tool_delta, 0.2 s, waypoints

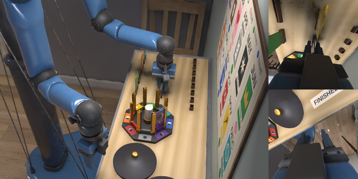R -130 874 586, 0 100 0, -50 0 -87, 54. L 121 932 993, 0 100 1, 98 0 -19, 18. Base. Camera 989, 0 69 72, 100 0 0

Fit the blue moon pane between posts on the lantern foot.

R500500500 L500500507499500500482 B500500500
